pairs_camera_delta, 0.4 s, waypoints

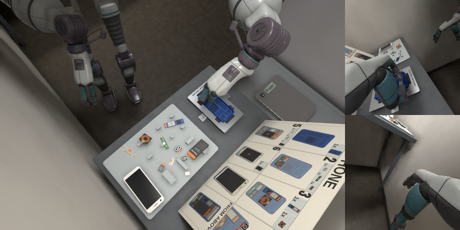R -334 -117 859, -4 38 92, 4 93 -38, 119, tips 21 -14 152, 30 130 154, 6 130 154. L 132 -73 709, -12 31 94, 68 -66 31, 7, tips 24 -38 133, 27 -75 135, 8 -56 79. Base. Camera 1482, 5 -38 -93

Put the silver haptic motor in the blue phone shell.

R: position x=+0 y=+0 z=+0 thumb thumb_x=+0 thumb_y=+0 thumb_z=+0 index index_x=+0 index_y=+0 index_z=+0 middle middle_x=+0 middle_y=+0 middle_z=+0 | L: position x=+0 y=-1 z=-3 rotation rx=+0.0 ry=+0.0 rz=+0.0 grip=-1 middle middle_x=+0 middle_y=+0 middle_z=+0
